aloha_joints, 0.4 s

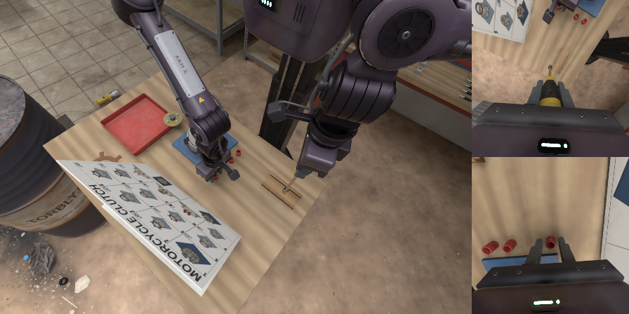R joints 84 -3 -127 79 -53 1 -96, 417 32 862, 0 0 -100, 100 0 0, 33. L joints 134 61 -125 133 -80 18 87, 359 248 1142, -1 1 -100, -94 -34 0, 29. Torso joints 862. Base. Camera 611 255 1539, -38 -28 -88, -65 76 4
[2.346, 1.062, -2.187, 2.317, -1.401, 0.313, 1.512, 0.26, 1.468, -0.054, -2.220, 1.376, -0.920, 0.011, -1.669, 0.30, 0.862, 0.000, 0.000, 0.000]

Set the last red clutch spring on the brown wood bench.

[2.346, 1.061, -2.187, 2.319, -1.401, 0.312, 1.515, 0.00, 1.635, 0.051, -2.148, 1.611, -0.994, 0.037, -1.583, 0.30, 0.862, 0.000, 0.000, 0.000]
